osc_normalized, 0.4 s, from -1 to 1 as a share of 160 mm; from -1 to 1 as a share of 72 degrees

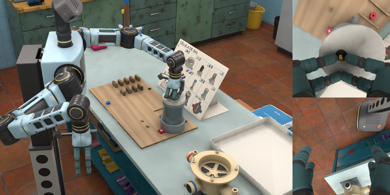R 132 -491 318, 0 0 -100, 0 100 0, 112, tips 19 -66 131, 19 66 131, -19 66 131, -19 -66 131. L 552 52 197, 0 0 -100, 55 83 0, 10, tips 19 13 108, 19 -14 108, -19 -6 108, -19 6 108. Base. Camera 248 -1570 1248, 8 84 -53, 100 -10 0

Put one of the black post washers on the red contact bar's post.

[0.000, 0.000, 0.000, 0.000, 0.000, 0.000, -1.00, 0.000, 0.000, 0.000, 0.000, 0.000, 0.000, 0.000, 0.000, 0.000, 0.000, 0.000, 0.000, -0.003, 0.001, -0.001, 0.000, 0.000, 0.000, 0.86, 0.000, 0.018, 0.008, 0.000, -0.028, 0.016, 0.000, -0.020, 0.011, 0.000, 0.020, 0.011, 0.000, 0.000, 0.000]
